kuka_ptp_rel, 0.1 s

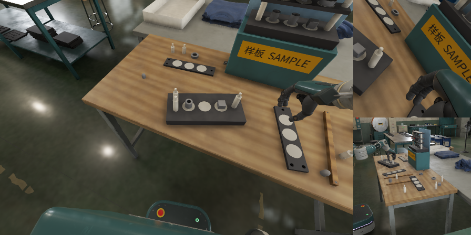R joints 125 89 -120 127 78 -60 28, 448 -282 131, 0 2 -100, 97 25 1, 41, tips 15 19 124, 24 74 125, 6 75 125, -10 40 66, -22 39 60. Torso joints 617. Base. Camera 121 7 506, 54 10 -83, 17 -99 0

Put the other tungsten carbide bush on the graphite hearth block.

PTP_REL {A1 3.26, A2 4.28, A3 -1.74, A4 -0.47, A5 1.21, A6 -1.97, A7 -4.95}
SET_torso({t1 -1.4})
